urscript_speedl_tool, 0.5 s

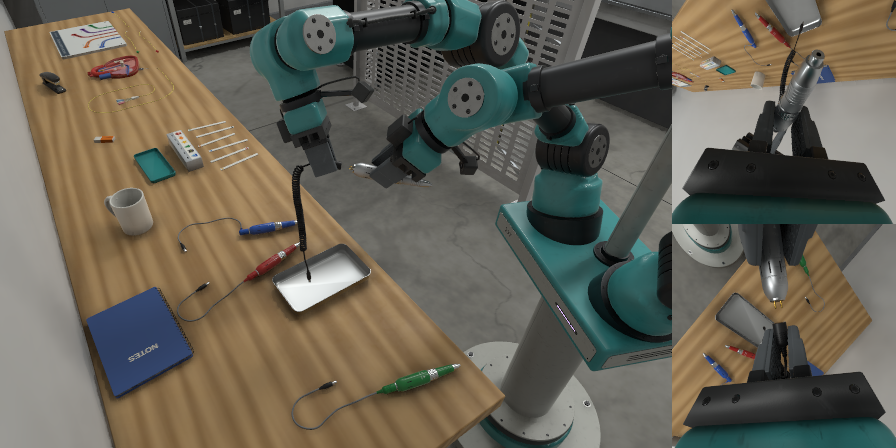R -25 432 618, 32 89 -34, -7 -34 -94, 13. L 72 433 603, -62 76 18, -16 10 -98, 23. Camera 783, -1 67 74, 100 1 0

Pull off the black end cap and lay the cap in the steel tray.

speedl(in_tool([-0.006, 0.001, -0.003, 0.00, 0.00, 0.00]), a=5) # right
rq_move(254) # right
speedl(in_tool([0.000, 0.000, 0.000, 0.00, 0.00, 0.00]), a=5) # left
rq_move(254) # left
